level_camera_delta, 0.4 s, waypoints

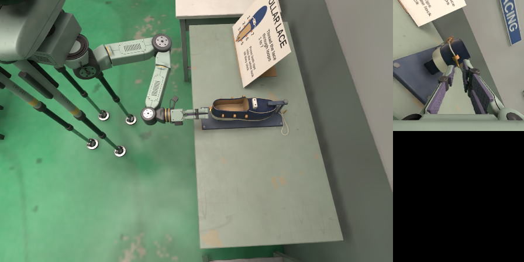R 36 913 436, 100 1 6, 4 -87 -49, 18. Base. Camera 1024, 0 93 36, 100 0 0

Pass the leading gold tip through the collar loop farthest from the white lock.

R512500499484500498500 B499500500
